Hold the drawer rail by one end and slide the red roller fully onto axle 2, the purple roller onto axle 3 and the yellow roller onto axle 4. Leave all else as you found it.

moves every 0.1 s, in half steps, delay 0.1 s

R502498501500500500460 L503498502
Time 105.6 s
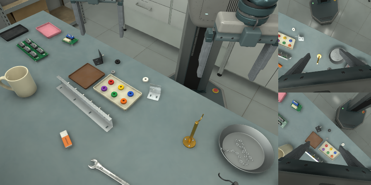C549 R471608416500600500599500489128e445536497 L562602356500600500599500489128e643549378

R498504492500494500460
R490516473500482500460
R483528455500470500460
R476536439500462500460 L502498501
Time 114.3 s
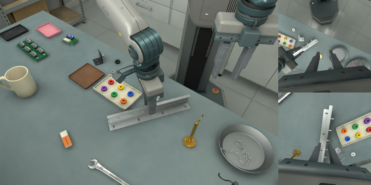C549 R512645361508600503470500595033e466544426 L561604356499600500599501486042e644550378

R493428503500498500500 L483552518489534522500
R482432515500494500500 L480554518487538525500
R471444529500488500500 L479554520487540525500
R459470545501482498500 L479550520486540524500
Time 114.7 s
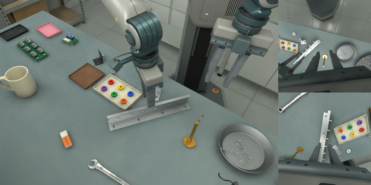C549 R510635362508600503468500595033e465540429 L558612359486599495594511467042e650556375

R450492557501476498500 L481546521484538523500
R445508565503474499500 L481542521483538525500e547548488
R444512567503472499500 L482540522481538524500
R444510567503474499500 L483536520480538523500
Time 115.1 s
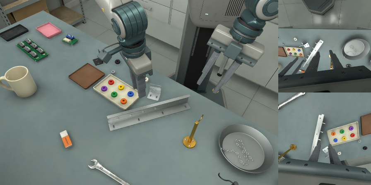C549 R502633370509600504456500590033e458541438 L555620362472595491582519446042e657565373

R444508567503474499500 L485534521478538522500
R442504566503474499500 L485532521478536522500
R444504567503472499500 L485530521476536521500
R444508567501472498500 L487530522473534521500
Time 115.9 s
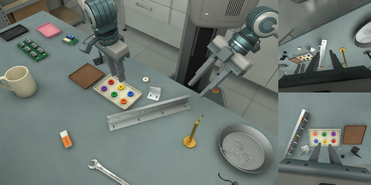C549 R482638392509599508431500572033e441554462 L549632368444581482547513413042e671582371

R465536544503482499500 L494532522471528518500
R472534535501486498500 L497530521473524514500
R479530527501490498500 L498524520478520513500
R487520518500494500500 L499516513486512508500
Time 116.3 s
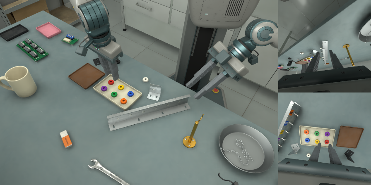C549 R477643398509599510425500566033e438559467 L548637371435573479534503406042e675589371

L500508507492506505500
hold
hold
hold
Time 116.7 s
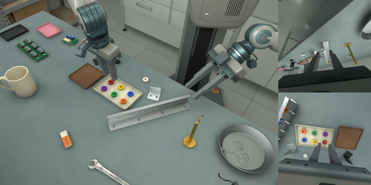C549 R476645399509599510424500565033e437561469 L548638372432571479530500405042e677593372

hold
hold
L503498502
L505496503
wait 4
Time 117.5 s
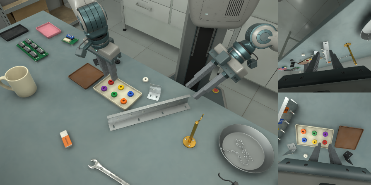C549 R476645399509599510424500565033e437561469 L548638372432571479530500405042e677592372

R502514501 L492510498
R502530501 L482520494
R502540501 L472532493e470516496
R501538503 L468534491e470518496
R501524503 L472530493e472518497
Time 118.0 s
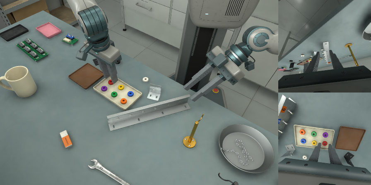C549 R476649399509599510424500565033e437562468 L546641371433571479530500405042e675594372

R502512504500500500500 L478522494e480518498
R503502502 L488512497500500500500e489512498
hold
hold
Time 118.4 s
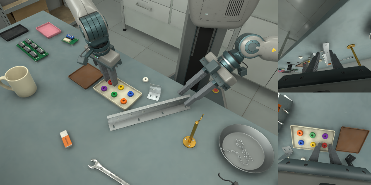C549 R476653399509599511424500565033e437563467 L541646370432571479530500405042e671597371

hold
R501498503500500500467 L502498501500500500460
L502498501500500500460
L502498501500500500479
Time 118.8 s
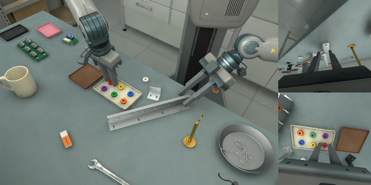C549 R476653399509599511424500565027e437563467 L541646370433571479530500405021e671597371

hold
R503494502
R508478498497498501500 L503496499508500502500
R513456494494494499500e501496503 L505492496519500504500
R522428487489490498500 L505486491531500507500
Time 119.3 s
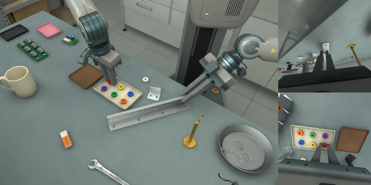C549 R476652399509599510424500565024e437562468 L541646370432571479530501405011e671597371

R532412482486488496500 L504482489540500507500
R552410468480482495500 L505478487544498508500
R572420457474478494500 L505478484544496508500
R588444445469474493500 L505476484544496508500
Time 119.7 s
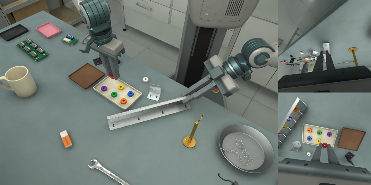C549 R480640396510599504420506559024e437560470 L541644368430571495528521406011e674597372

R598464437466474491500 L503478483544494508500
R602480435464472490500 L503476483546494509500
R604486434464472490500e514490462 L501478482546492509500
R606488435464472490500e514494457 L503478483544494508500
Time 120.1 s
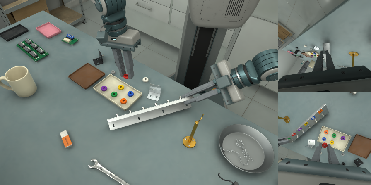C549 R497632385515598486412520542024e441554464 L542640365426566514528549417011e675603372

R606488435464472490500 L503478483545494506500
R606488435464472490500 L503478483544494505500
R602488437464472490500 L502480485543492507500
R595494442468476491500 L501482487537492504500
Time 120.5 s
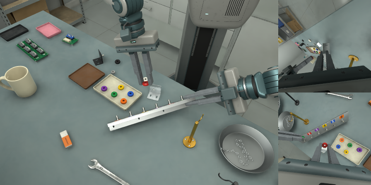C549 R511631375522593472408529526024e443553458 L542637362424559527527567431011e673607373

R583502447473480491500 L502484489530492504500
R560512457482486494500 L501488494520494502500
R541518466489492496500
R521516480
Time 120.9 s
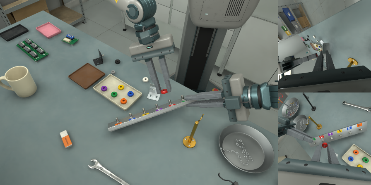C549 R525631366530587462407536509024e446551450 L542635360422552535528579446011e671611373

hold
L502496501500500500500
hold
hold
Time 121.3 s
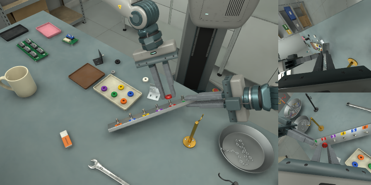C549 R528634364532586460408537507024e448552448 L542635360422551536528580447011e671611373

hold
R502502501491500499500
R502504501485500498500
R503506502485500498500
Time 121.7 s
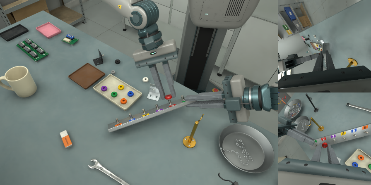C549 R528634363532584457408538506024e447553449 L542635360422551536528580447011e671611373

R504504500
Re506492494
R504502498 Le498496499
Re515476490
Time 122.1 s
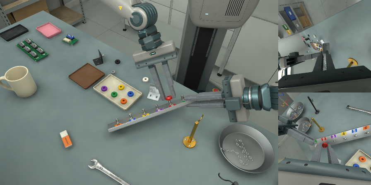C549 R528635363533583454408539504024e446554449 L542635360422551536528580447011e671611373

R503500499
R502500501
hold
R503502499
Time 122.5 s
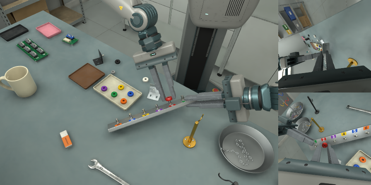C549 R528635363533583454408539504024e447551449 L542635360422551536528580447011e671610373

hold
R504502500
R504500500
hold
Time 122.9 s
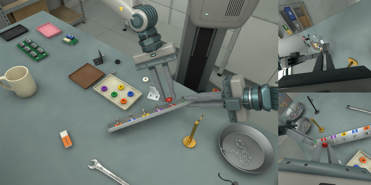C549 R528636362533582454408539504024e448551448 L542635360422551536528580447011e671610373

hold
R504502500
R505504499
R507508497
R506508494
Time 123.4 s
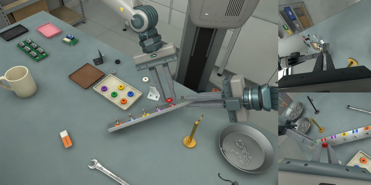C549 R528636362532582454408539504024e448551447 L542635360422551536528580447011e671610373

R506508494
R505506496
R505502499499502502500
hold
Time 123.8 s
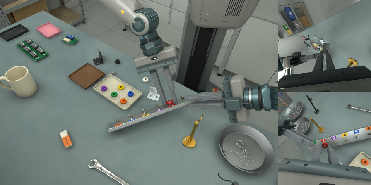C549 R529638361533583454408539504024e449551446 L542635360422551536528580447011e671610373

R503500502
hold
hold
R503500502500498500510
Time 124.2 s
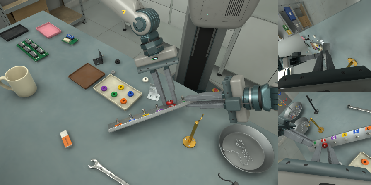C549 R529638361532583453408538505024e449551446 L542635360422551536528580447011e671610373

R503500502500498500509
hold
R502496501500500500500
R500488507
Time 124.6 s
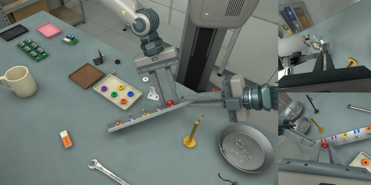C549 R529638361532583454408538504033e449551445 L542635360422551536528580447011e671610373

R494474518
R481462533502502501500
R460458544508506502500
R437466551517512503500
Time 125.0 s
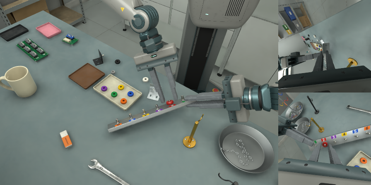C549 R528635363532583454408538505033e448550449 L542635360422551536528580447011e671610373

R417484551525518505500
R402498551534524506500
R394506549537526508500
R393506551540526507500
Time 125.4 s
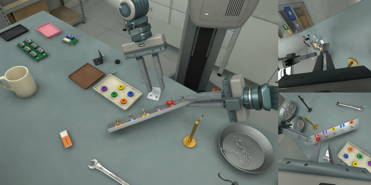C549 R516632370526588461408535517033e444550459 L542635360422551535528580447011e671610373

R393506551539526509500
R393506551539526509500e492508518
R393506551539528509500
R393510551539528509500
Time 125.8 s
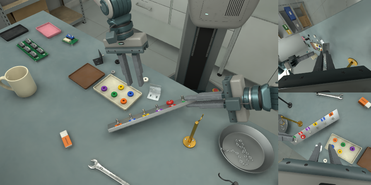C549 R498633378518596477411526536033e442551465 L542635360422551536528580447011e671610373

R393514551539528509500
R402524547536526510500
R413538541534524509500
R430548535530522508500
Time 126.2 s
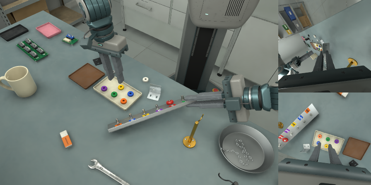C549 R479636387512599497418512555033e441552466 L542635360422551536528580447011e671610373

R447554527525518508500
R465544519518512506500
R482526510
hold
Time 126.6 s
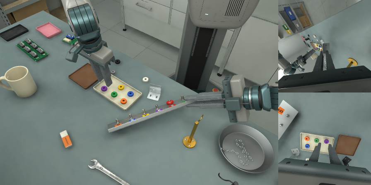C549 R470645390509599510423501564033e441553462 L542635360422551536528580447011e671610373

hold
hold
hold
R502514501
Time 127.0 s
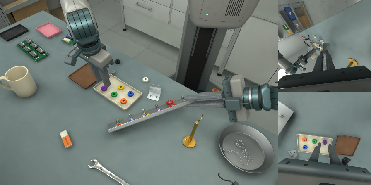C549 R470645391509599511423500564033e441553462 L542635360422551536528580447011e671610373

R500530500
R500540500
R500538500
R502524501
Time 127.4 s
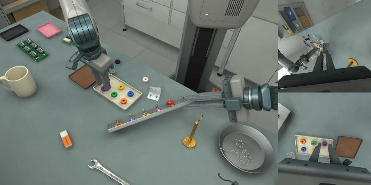C549 R470650390509599511423500564033e441555461 L542635360422551536528580447011e671610373

hold
hold
hold
R502496504500500500468
hold
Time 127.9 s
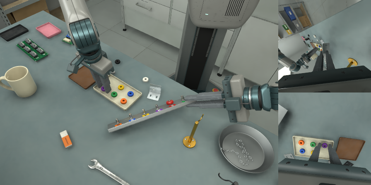C549 R470653390509599511423500564033e441556460 L542635360422551536528580447011e671610373

hold
hold
R502494501
R507478497496498500500
R514456492492496498500
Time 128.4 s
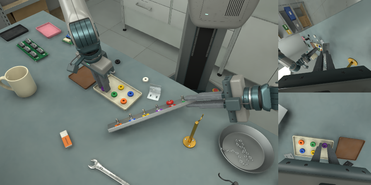C549 R470652391509599511423500564024e441555461 L542635360422551536528580447011e671610373

R526430488485490498500
R539416481480486495500
R555418470473480495500
R570434460469476493500
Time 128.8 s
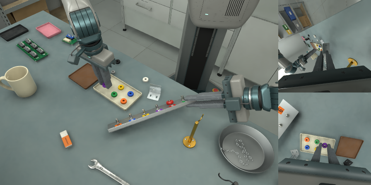C549 R473644388510599504421505561024e441554464 L542635360422551536528580447011e671610373

R581456453465474493500
R586474449465474493500
R589484448463474492500
R589488448463474492500
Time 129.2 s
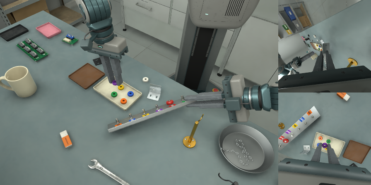C549 R486635380514598486413519545024e441552465 L542635360422551536528580447011e671610373

R591488449461474491500
R591488449461474491500
R591488449461474491500
R588490450463474492500e504514470
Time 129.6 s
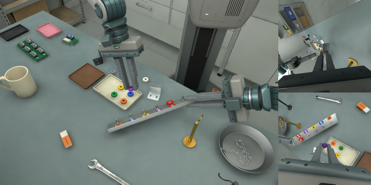C549 R499634372520593470409529529024e442552464 L542635360422551536528580447011e671610373

R582494451466476494500
R574500453471480494500
R557510459480486495500
R540518468486492496500
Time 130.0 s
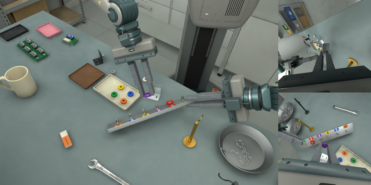C549 R512633364528586457407536510024e443553459 L542635360422551536528580447011e671610373

R523516481
hold
hold
hold
